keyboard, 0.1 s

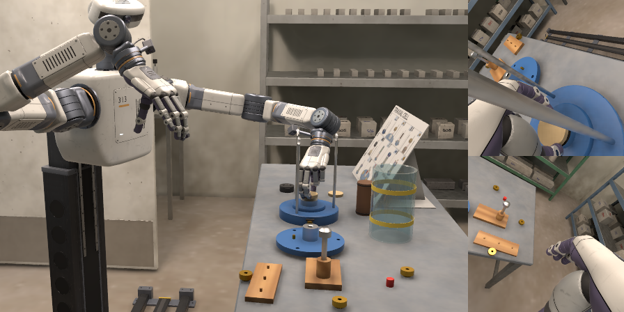R -154 231 1221, 0 100 0, 89 0 -46, 96, tips 15 -12 123, 21 106 124, 4 106 125, -13 107 122, -28 104 102. L 225 499 1670, 5 100 -3, 47 0 88, 42, tips 15 -17 124, 24 -74 125, 6 -73 125, -10 -42 56, -22 -42 51. Base. Camera 577, 0 23 97, 100 0 0

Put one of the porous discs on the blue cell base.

L> f1 x14 thumb 0 7 1 index 1 -3 0 middle 0 -3 1
